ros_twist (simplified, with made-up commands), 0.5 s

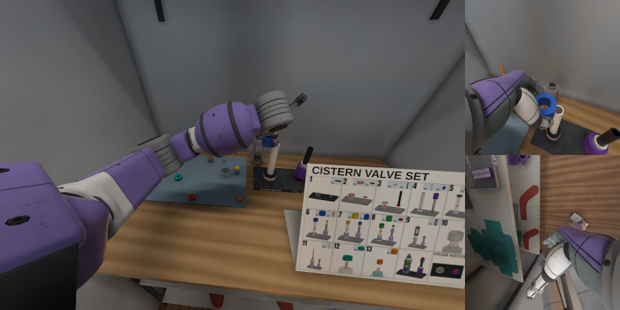R 140 -107 677, 11 99 -12, 17 -14 -97, 96, tips 15 -12 123, 21 106 124, 4 106 125, -13 107 122. L 610 212 1051, 49 -20 -85, -38 -93 0, 46, tips 15 -15 125, 24 -76 126, 6 -77 125, -11 -43 56. Base. Head 35 37. Camera 154 50 1338, 65 45 -61, 57 -82 0

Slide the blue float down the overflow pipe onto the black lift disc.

right_twist: {linear: {x: 0.000, y: 0.000, z: 0.000}, angular: {x: 0.00, y: 0.00, z: 0.00}}
right_gripper: {position: 0.096}
right_thumb: {thumb_x: 0.000, thumb_y: 0.000, thumb_z: 0.000}
right_index: {index_x: 0.000, index_y: 0.000, index_z: 0.000}
right_middle: {middle_x: 0.000, middle_y: 0.000, middle_z: 0.000}
right_ring: {ring_x: 0.000, ring_y: 0.000, ring_z: 0.000}
left_twist: {linear: {x: 0.045, y: -0.019, z: -0.015}, angular: {x: -0.10, y: -0.24, z: 0.00}}
left_gripper: {position: 0.031}
left_thumb: {thumb_x: 0.000, thumb_y: 0.000, thumb_z: 0.000}
left_index: {index_x: 0.000, index_y: 0.000, index_z: 0.000}
left_middle: {middle_x: 0.000, middle_y: 0.000, middle_z: 0.000}
left_ring: {ring_x: 0.000, ring_y: 0.000, ring_z: 0.000}
cmd_vel: {linear: {x: 0.000, y: 0.000}, angular: {z: 0.000}}
head: {pan: 0.00, tilt: 0.00}
